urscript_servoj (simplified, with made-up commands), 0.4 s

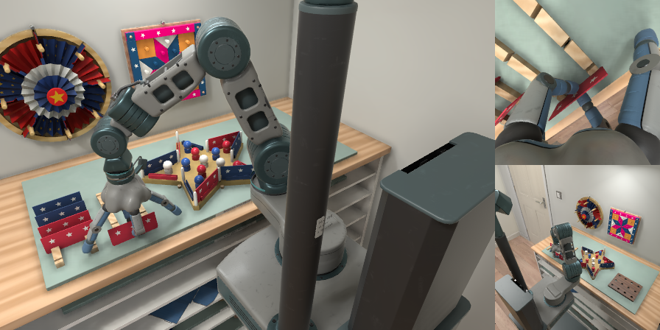R joints 9 -72 16 116 0 48 -115, 378 281 31, 0 0 -100, -100 3 0, 0, tips 0 -10 152, 112 0 147, 0 6 151, -112 0 147. Torso joints 555. Base. Camera -294 425 630, 68 -49 -55, -59 -81 -1
servoj([0.1541, -1.2600, 0.2818, 2.0270, -0.0006, 0.8354, -2.0010])
rq_move(255)
set_thumb([0.000, -0.010, 0.152])
set_index([0.112, 0.000, 0.147])
set_middle([0.000, 0.006, 0.151])
set_ring([-0.112, 0.000, 0.147])
set_torso([0.555])
set_base([0.000, 0.000, 0.0000])

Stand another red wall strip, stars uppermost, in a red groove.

servoj([0.1472, -1.2848, 0.2482, 2.0481, -0.0013, 0.8478, -1.9701])
set_thumb([0.000, -0.007, 0.151])
set_index([0.101, 0.000, 0.154])
set_middle([0.000, 0.002, 0.149])
set_ring([-0.101, 0.000, 0.154])
set_base([0.000, 0.000, 0.0001])
